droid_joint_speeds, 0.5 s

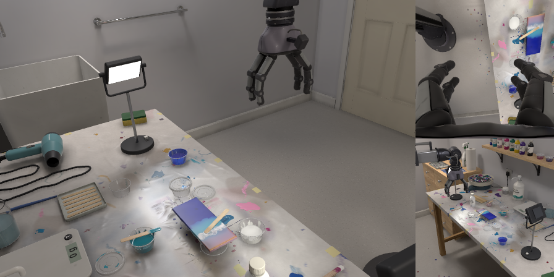R joints -76 97 88 3 -90 -5, 198 647 287, -5 1 -100, 15 99 0, 106, tips 18 -61 147, 18 61 147, -18 61 147, -18 -61 147. Torso joints 962. Camera -353 1153 572, 77 -43 -48, -52 -85 -7

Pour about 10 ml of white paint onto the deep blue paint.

[0.02, 0.009, 0.010, 0.24, 0.11, 0.64, 0.31, 0.000, 0.004, 0.002, 0.000, -0.020, 0.001, 0.000, -0.020, 0.001, 0.000, 0.020, 0.001, 0.000]
